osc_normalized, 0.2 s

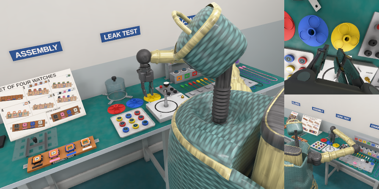R 644 -289 860, 0 -1 -100, -46 -89 1, 27. Base. Camera -156 467 1459, 66 -58 -49, -70 -70 -11

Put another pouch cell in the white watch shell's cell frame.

[-0.002, -0.001, -0.004, 0.000, 0.000, 0.000, 0.52, 0.000, 0.000, -0.162]
